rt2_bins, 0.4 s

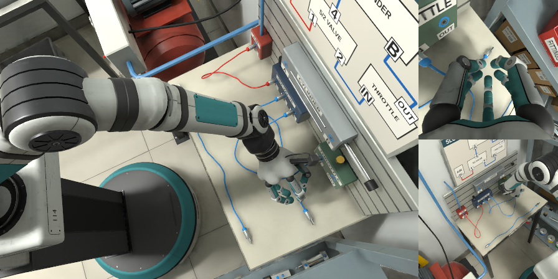R 708 -113 82, 29 -64 -72, -96 -20 -21, 24, tips 0 -21 147, 20 -6 147, 12 16 146, -12 16 146, -19 -6 147. Camera 594 -171 884, -8 31 -95, 96 -23 -16

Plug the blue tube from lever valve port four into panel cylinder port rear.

0 137 119 111 129 129 114 216 128 128 128 128 128 128 128 128 128 128 128 128 128 128 128
